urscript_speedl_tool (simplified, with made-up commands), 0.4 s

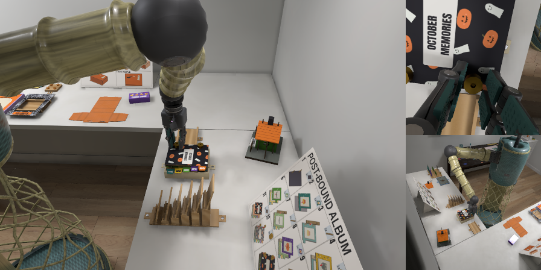R -106 666 787, 0 100 0, -98 0 22, 28. Base. Camera 1603, -1 63 78, 100 1 0

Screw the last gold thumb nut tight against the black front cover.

speedl(in_tool([0.000, -0.002, 0.000, -0.01, 0.00, 0.61]), a=5)
rq_move(213)
set_base([0.000, 0.000, 0.000])
